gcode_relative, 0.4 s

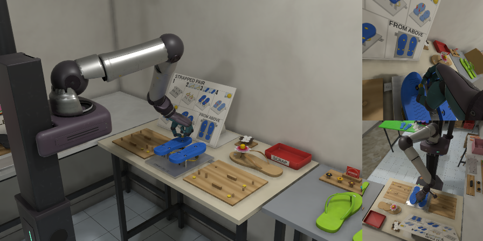R 586 46 72, 0 0 -100, 77 -64 0, 2, tips 18 32 107, 19 55 109, 6 44 65, -10 42 58, -22 41 53. Base. Camera -463 -1082 800, 63 68 -38, 73 -69 -3

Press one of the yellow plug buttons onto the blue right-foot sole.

G91 G1 X0.1 Y-0.3 Z-12.2 A-0.1 B-0.4 C0.5 S0.0
